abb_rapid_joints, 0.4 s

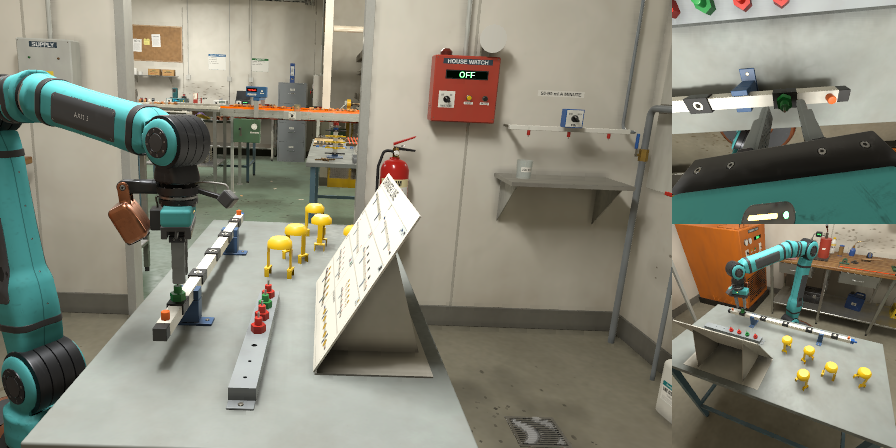R joints 21 -16 114 0 82 139, 459 -152 126, 0 0 -100, 34 -94 0, 36. Camera 865 -1007 446, -16 96 -24, 98 17 4
MoveAbsJ [20.9,-16.3,114.5,-0.1,81.7,139.5], vmax, fine, tool0;
g_MoveTo 35.5;

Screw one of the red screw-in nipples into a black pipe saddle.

MoveAbsJ [17.6,-11.3,110.2,-0.1,81.0,100.2], vmax, fine, tool0;
